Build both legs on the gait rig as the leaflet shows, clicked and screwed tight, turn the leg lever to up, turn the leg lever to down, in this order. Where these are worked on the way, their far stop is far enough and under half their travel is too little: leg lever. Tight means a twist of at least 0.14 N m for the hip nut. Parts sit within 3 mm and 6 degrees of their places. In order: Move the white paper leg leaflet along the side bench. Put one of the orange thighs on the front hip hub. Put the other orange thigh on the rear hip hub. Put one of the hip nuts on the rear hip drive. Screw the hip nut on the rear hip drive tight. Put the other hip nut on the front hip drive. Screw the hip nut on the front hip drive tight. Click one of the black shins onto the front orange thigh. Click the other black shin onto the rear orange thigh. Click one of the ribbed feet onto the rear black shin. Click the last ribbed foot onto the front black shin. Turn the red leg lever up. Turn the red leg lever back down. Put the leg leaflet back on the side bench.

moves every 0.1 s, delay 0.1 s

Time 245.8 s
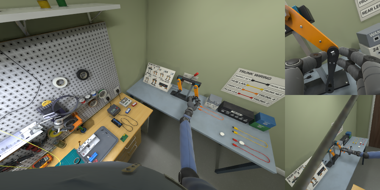C546 R650704431557500582572548449023t500477675i515523677m485521677e571687256

hold
hold
Rt500515495i500488497m500489497
Rt500500499i500499500m500499500
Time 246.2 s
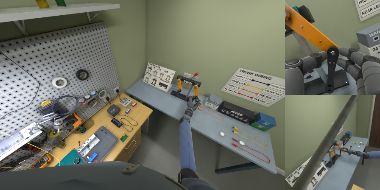C547 R650703431557500582572547449023t500477675i515523677m485521677e570687255

Rt500498500i500501500m500501500
Rt500497499i500502499m500502499
Rt500497499i500504499m500503499
Rt500492501i500508500m500510500
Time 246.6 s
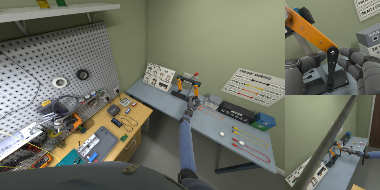C546 R650703431557500582572548450029t500473675i515526677m485524677e570687255

Rm500511501
Rm500508501
Rt500497501i500503501
hold
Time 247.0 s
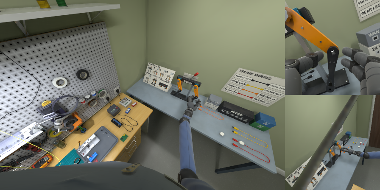C546 R650703431557500582572548450045t500466676i515533678m485533678e570687255

R497498496m500501500
R493498491t500499500
R488498484
R485498478500501501500e490505480
R494498473501503505500e487505482
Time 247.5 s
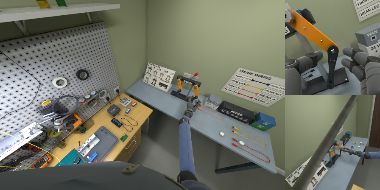C546 R647703426558500582571549450047t500465677i515534678m485534678e567689249

R513496472501507511500e486503490
R529496472501509515500
R536497473500509517500
R536498473500509517500
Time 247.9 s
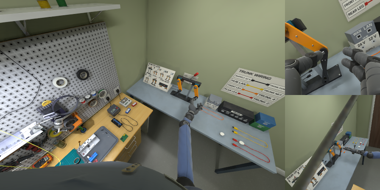C546 R654703415564510576557560444047t500465677i515534678m485534678e562690246

R535497472500510517500e495499505
R530497472500509517500
R528497472500509517500
R525497472500509517500
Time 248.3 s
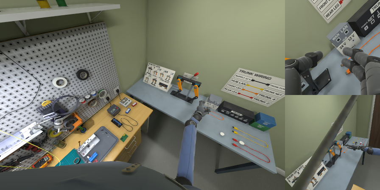C546 R667703405568525569536570439047t500465677i515534678m485534678e560690246

R523496472500509517500
R522496471500510517500e497497512
R521496470501510517500
R520495469501510516500
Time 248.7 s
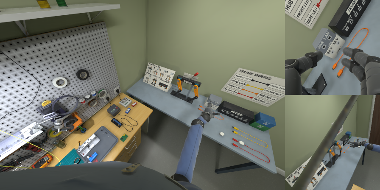C546 R678703393568542560510576436047t500465677i515534678m485534678e557689250

R519495469501510516500
R518495469501510517500e503495517
R518494468502511517500e507495517
R519494468502511516500
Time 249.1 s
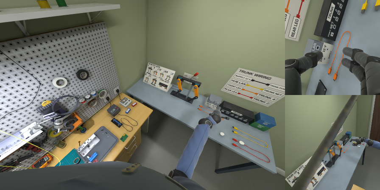C546 R686702380564557552483576438047t500465677i515534678m485534678e556687255

R519495468501511515500
R519494469501511515500
R520493469502512515500e524495515
R520494469502512515500e531496511
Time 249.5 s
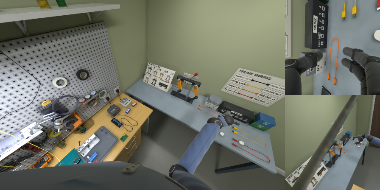C546 R695701365556570543454570446047t500465677i515534678m485534678e560685263

R521495469501512515500e538496507
R521495470501512515500e544496503
R522495471501513515500e551496496
R521497472501513515500e557496489
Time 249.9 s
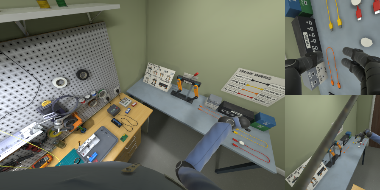C546 R704699352547580536431559458047t500465677i515534678m485534678e574684265

R522497473501513515500
R522498473500513514500
R522499475500513514500
R521502476500513514500
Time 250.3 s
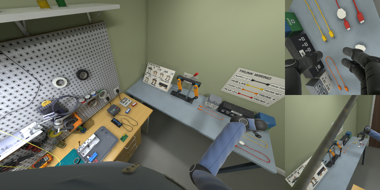C546 R712700341536588530414544474047t500465677i515534678m485534678e597682257

R521503478499514514500
R520505479499514514500
R520506480499514514500
R517509482499514513500
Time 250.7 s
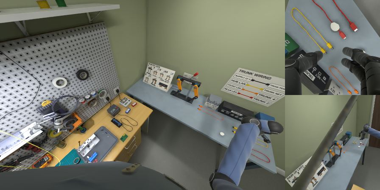C546 R721702333524594523404526493047t500465677i515534678m485534678e617676250

R516510484498514513500
R514513486498514513500
R512516488498514512500
R509520491498514511500
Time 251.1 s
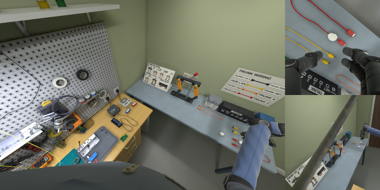C546 R727708326510598517401508513047t500465677i515534678m485534678e629670249

R507520494498514510500
R504519496497512509500
R501516498498510507500
R500510498498506504500
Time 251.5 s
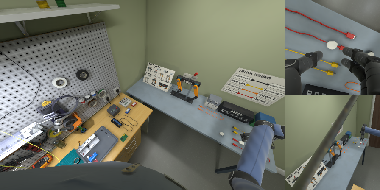C546 R730717324499599513405496529047t500465677i515534678m485534678e633667253

R499503499499503501500
hold
hold
hold
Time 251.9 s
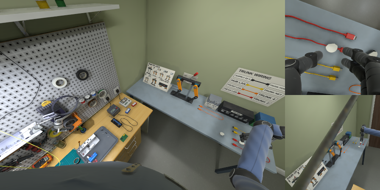C546 R730720324496599511407493535047t500465677i515534678m485534678e633665255

hold
R500509499500499500500
R501520498501498499500t500504499i500497499m500497499
R499524499501498499500t500502500i500498500m500498500
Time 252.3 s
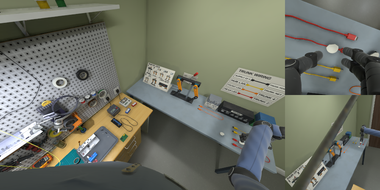C546 R730723324496599511406493534047t500465677i515534678m485534678e633665257

R499520500500499499500t500505499i500496499m500496499
R499515499t500499500i500501500m500501500
R498511499t500499500i500501500m500500501
R499504499i500501501m500501501
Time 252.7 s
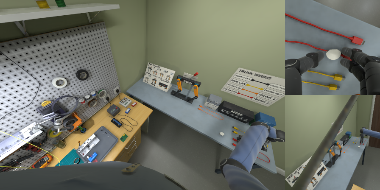C546 R731732324496599512406492533042t500468676i515531678m485532677e627666266

hold
R499498499
hold
R498498499t500503501i500495500m500495500
Rt500504501i500494500m500494500
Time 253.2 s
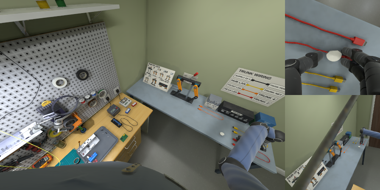C546 R731733324497599512406493533043t500467676i515532678m485532678e625665268

Ri500494500
Rt500505500i500494500m500494500
Rt500506500i500494500m500494500
Rt500506500i500494500m500494500
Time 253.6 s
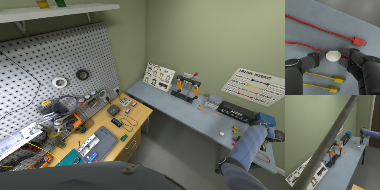C546 R730733324497599512406493533033t500471677i515526678m485526678e625666268

Rt500502499i500498499m500498499
Rt500505498i500497498m500497498
Rt500507497i500495498m500495498
Rt500508497i500495498m500494498
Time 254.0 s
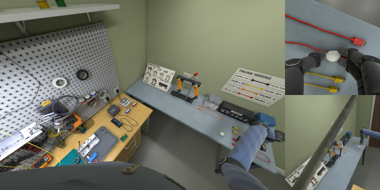C546 R730733324497599512406493533028t500473677i515523678m485524678e625666268

Ri500495498m500493498
Rt500507498
Ri500495499
R501498499
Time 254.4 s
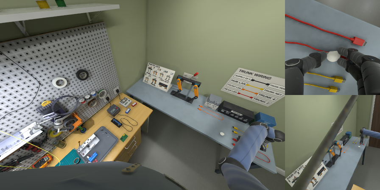C546 R730733324497599512406493533025t500475676i515522677m485523678e625666267

R503498499
R505498499
R506498499
R506497499
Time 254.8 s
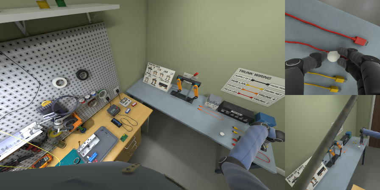C546 R732733324497599512406493533023t500476676i515521677m485523677e626665269

R504497499e506491512
Re504492511
hold
hold
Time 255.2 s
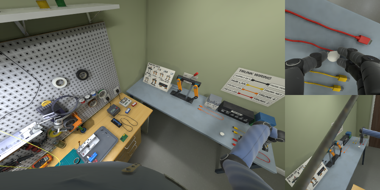C546 R734733324497599512406493533023t500476676i515521677m485522677e628662271

R499498499
Rt500504499m500496499
Rt500501500i500499500m500499500
Rt500499500i500501500m500501500
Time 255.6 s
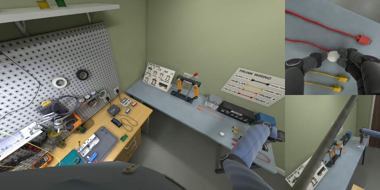C546 R734733324497599512406493533023t500476676i515521677m485522677e628662271

Rt500498500i500502500m500502500
Rt500497500i500504500m500504500
Rt500496500i500505500m500505500
Rt500493500i500510500m500509500
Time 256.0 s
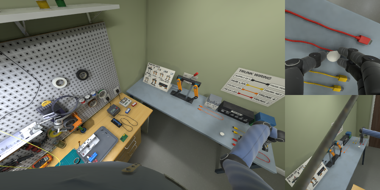C546 R734733324497599512406493533028t500473676i515524678m485525677e628662271

Rt500494500m500508500
Ri500505500m500505500
Rm500501501
hold
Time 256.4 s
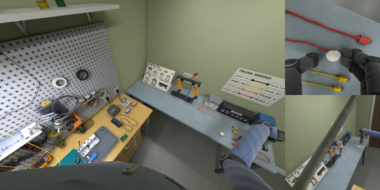C546 R734733324497599512406493533043t500467676i515532678m485532678e628662271

R499498499
R499499499
R499500499
R498501499
hold
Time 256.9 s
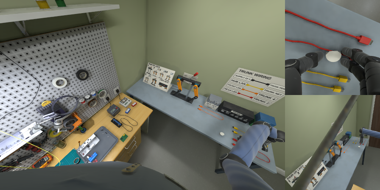C546 R734734324497599512406493533042t500467676i515532678m485532678e627662272

hold
Rt500500501
hold
Rt500503501i500497501m500495500
R499500499500501501500t500504500i500496500
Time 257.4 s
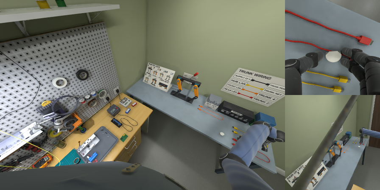C546 R734734324498599512406494533042t500467677i515532678m485531678e627662272

R498500499500502501500t500505500i500496500m500495500
R498500499500502500500t500505500i500495500m500495500
R498499499t500505500i500495500m500495500
R497493499500499501500t500505500i500495500m500495500
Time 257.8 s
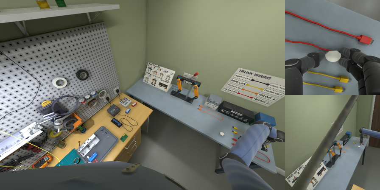C546 R734734324498599512406494535032t500471677i515526678m485525678e627662273

R497486499500497501500t500500499i500495500m500500499
R499479499500495498500t500502499i500499500m500498499
R498478499500494495500t500505498i500498499m500495498
R494481503499491492500t500509498i500497499m500493499
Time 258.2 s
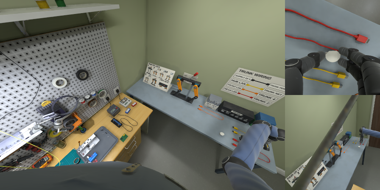C546 R734728324500599511404497529030t500472676i515524678m485524678e629664266

R490486508498488489500t500508498i500496498
R486490514498486487500
R482493518497486486500i500495499m500493498
R479495523496487486500i500496499e462515510
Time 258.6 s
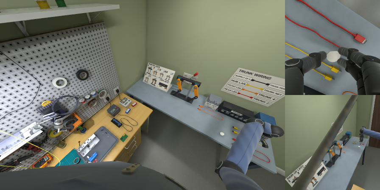C546 R729724329516598510402515510026t500475676i515523677m485523678e619670264

R477497526496487486500e460515510
R475498529496487486500
R472499532497487486500e453511519
R470499535496486485500e449509522
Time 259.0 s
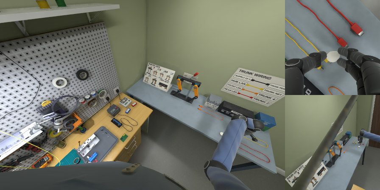C546 R721723340531595509405531493025t500475676i515522677m485522678e608675265

R469499536496487485500e453508515
R468498537496487485500e461508505
R468498538496487485500e467508499
R468497539496486486500e472507498
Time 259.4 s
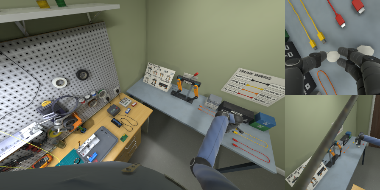C546 R708723357549586512419550471025t500475676i515522677m485522678e587680269

R467496540496486486500e476506497
R466495540496486485500e479506495
R466493540497486485500e482505494
R468490538497487486500e487504495
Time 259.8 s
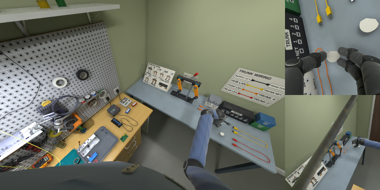C546 R696722372561577517435561454025t500475676i515522677m485522678e580682268

R469490537497486486500e490504495
R468489536497486486500e492504494
R469488534497486486500e495503493
R468486534497486486500e497502493
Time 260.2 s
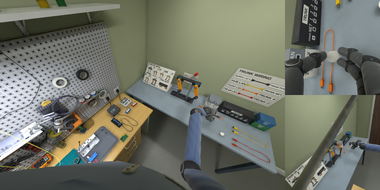C546 R684718388571565527459569441025t500475676i515522677m485522678e576683266

R469487532497486487500e499503492
R469488530498485487500e501503490
R469489528498485486500e502504489
R468490526498486486500e503503488
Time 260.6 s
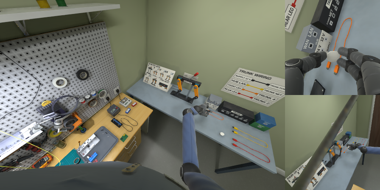C546 R671713401576552539486572432025t500475676i515522677m485522678e575684263

R468492525498486486500e505503489
R466497525498485486500e506503488
R464502524499485486500e506503488
R461508523499485486500e506503488
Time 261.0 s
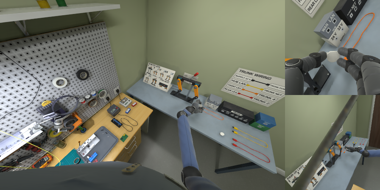C546 R656711414575537555517569430025t500475676i515522677m485522678e576686257

R460513522499485486500e507502490
R460520521500485486500e508501492
R462524521501485487500e509500495
R467526518501485488500e511499497
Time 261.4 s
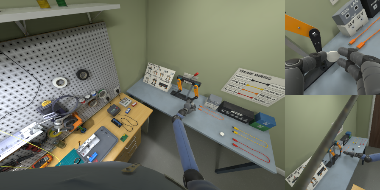C546 R641717422569524568542563435025t500475676i515522677m485522678e578686255

R474523515502486490500e513498498
R484516510502488492500
R493508505502490494500
R498502502
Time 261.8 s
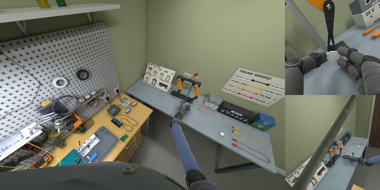C546 R631726428559514580561558445025t500475676i515522677m485522678e582686254

R500499500
R500497500500499500500
hold
R500498500
